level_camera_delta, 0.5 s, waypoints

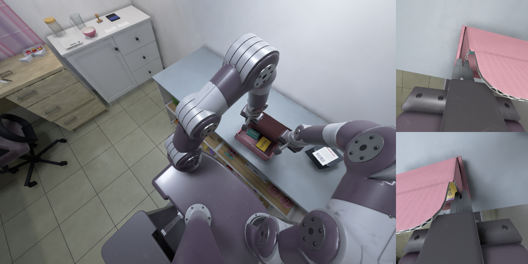R 427 631 244, 20 96 20, 68 2 -73, 2. L 282 631 385, 21 96 21, 74 -1 -67, 2. Base. Camera 787, 0 89 45, 100 0 0

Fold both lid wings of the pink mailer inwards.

R486524485508501492512 L486525485507499492498 B500500500
